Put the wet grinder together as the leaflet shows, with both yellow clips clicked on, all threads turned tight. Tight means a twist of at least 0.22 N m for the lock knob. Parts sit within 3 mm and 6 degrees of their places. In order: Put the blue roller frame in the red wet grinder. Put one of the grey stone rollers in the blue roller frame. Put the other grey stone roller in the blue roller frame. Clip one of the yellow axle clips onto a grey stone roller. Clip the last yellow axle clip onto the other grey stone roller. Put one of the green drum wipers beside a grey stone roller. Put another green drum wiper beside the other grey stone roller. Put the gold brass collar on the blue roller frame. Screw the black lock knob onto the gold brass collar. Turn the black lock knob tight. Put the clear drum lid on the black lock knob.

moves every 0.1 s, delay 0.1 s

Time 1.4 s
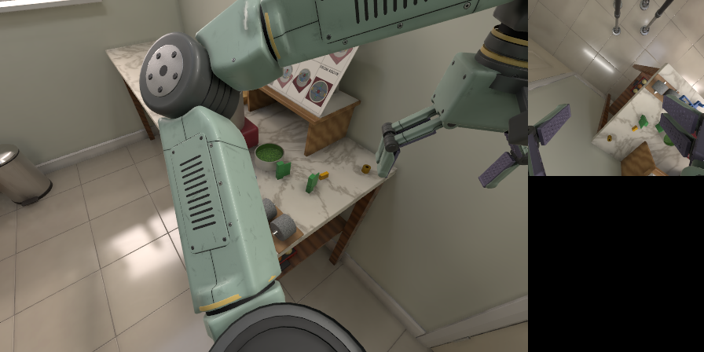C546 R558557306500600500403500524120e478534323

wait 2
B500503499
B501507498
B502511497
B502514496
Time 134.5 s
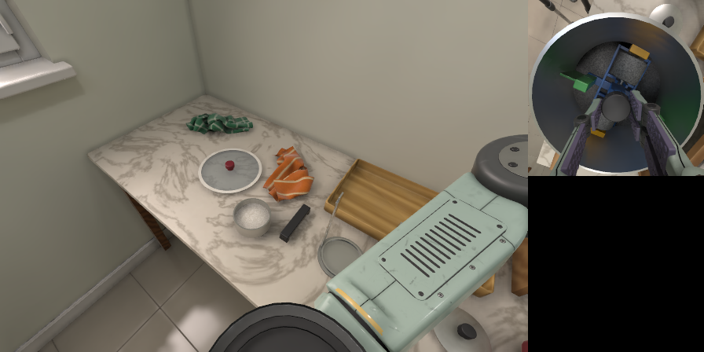C546 R634590230499600500526500596040e577552296

R500500500501517500500
hold
hold
hold
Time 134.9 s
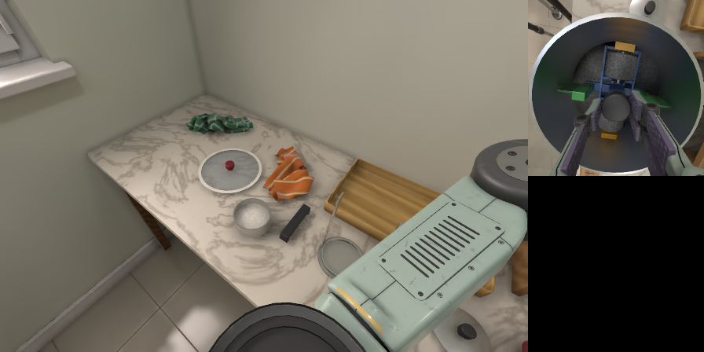C546 R634590230499600500549500587040e577553296

R500500501501500500510
R500500501501500500509
hold
R500500499500500500500
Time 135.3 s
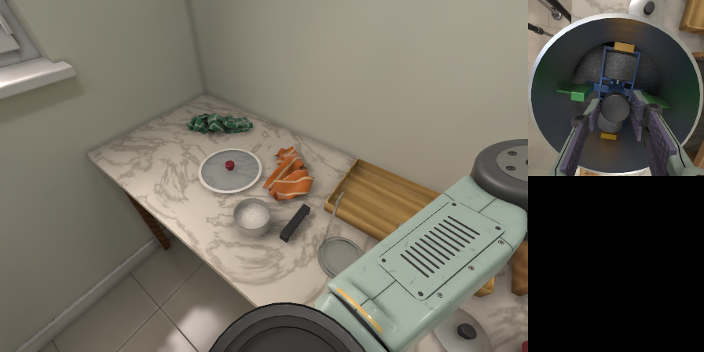C546 R634590231499600501549500587047e577553296

R500500499500493500500
R500500500500479500500
R500500500500464500500
R500499500500452500500
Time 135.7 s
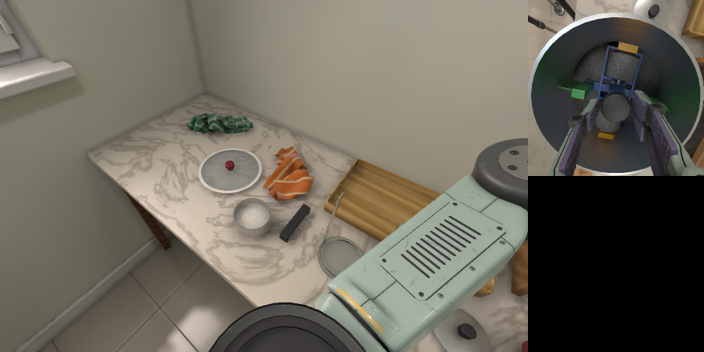C546 R634590231499600501538500593049e577552296

R500500500500447500500
R500500500500445500500
R500500501500445500500
R500500500500445499500
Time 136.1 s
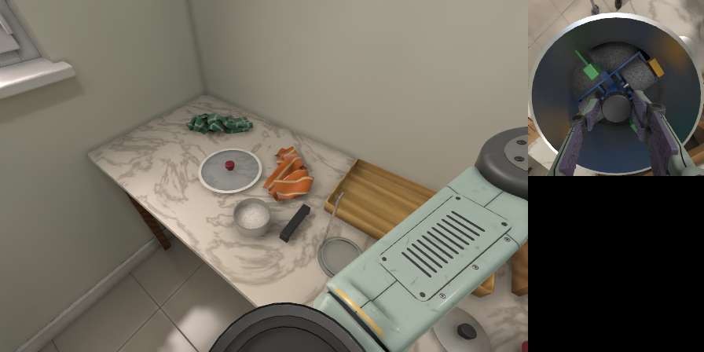C546 R634590230499600500466500594049e575548296

R500500500500445499500
R500500500500444500500
R500499500500444500500e496490499
R500500500500444500500e498496500
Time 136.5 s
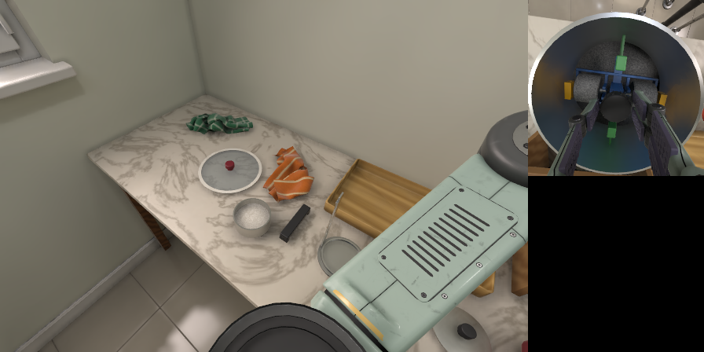C546 R634590231500600499410500543049e573543296

R500500500500444500500e498497501
R500500500500445500500e501503501
R500500500500444499500
R500501500500444499500e501504501
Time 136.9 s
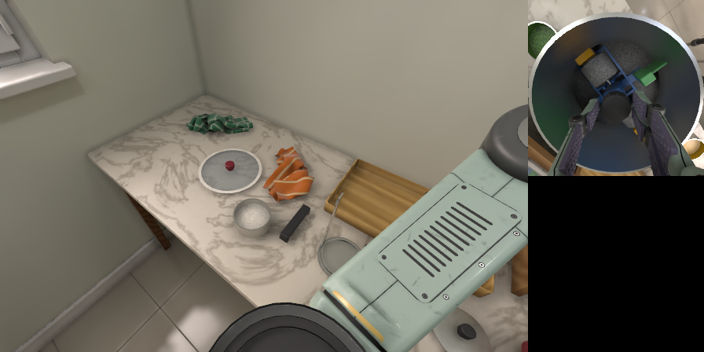C546 R634590231500600499406500466049e572542296

R500499500500449500500e501503500
R500500500500457500500
R500499500500468500500
R500500500500485500500
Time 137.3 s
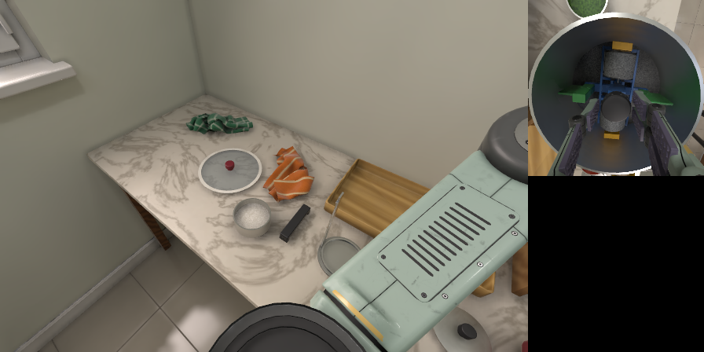C546 R634589231501600500447500415049e572542296

hold
hold
hold
R500499500500512500460
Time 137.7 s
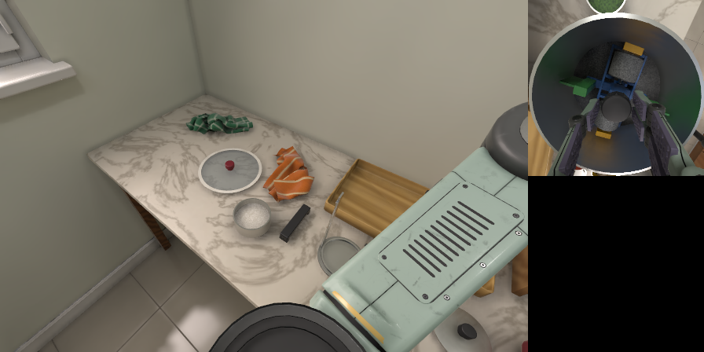C546 R634590231501600500465500406049e572540296

R500500500500523500460
R500500500500528500460
R500500500500528500460
R500500500500528500490
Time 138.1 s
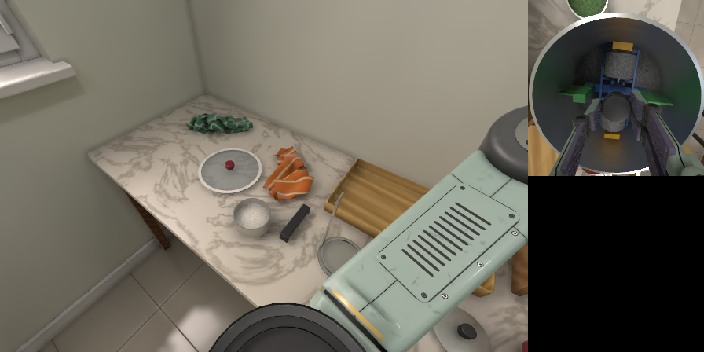C546 R634589231501600500442500418041e573542296

R500500500500527500490
R500500500500493500490
hold
hold
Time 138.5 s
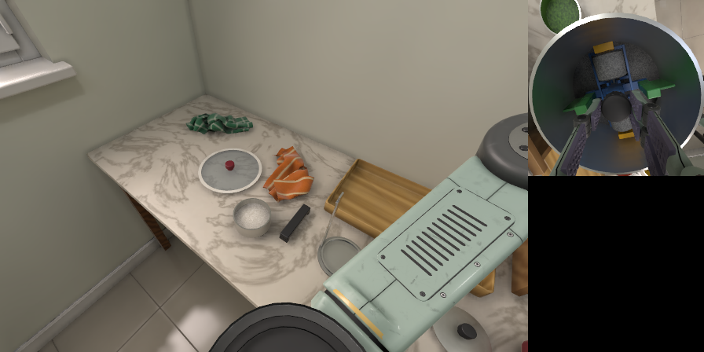C546 R634590231501600500425501433040e573544297

hold
hold
R500499500500503500500
R500499500499507501500
R500499500499510501500
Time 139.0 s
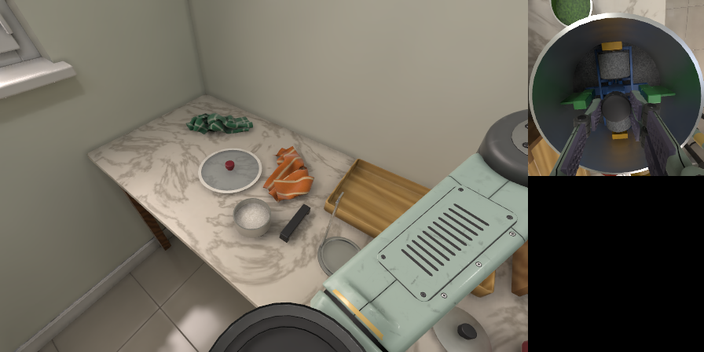C546 R634589231501600500431501428040e573543297

R500499500499511501500
hold
hold
hold
